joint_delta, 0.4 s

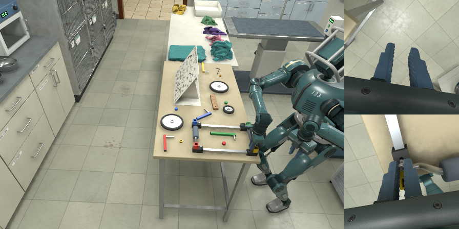R joints 88 -13 -89 59 -94 92 88, 468 128 890, 2 -4 -100, -30 -95 3, 8. L joints 115 71 -99 121 -74 99 -115, 361 300 997, -1 -1 -100, -25 97 -1, 22. Torso joints 330. Base. Camera 1149 872 1882, -21 -72 -66, -97 24 4

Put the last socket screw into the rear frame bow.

R496500497501497496499492 B500500500
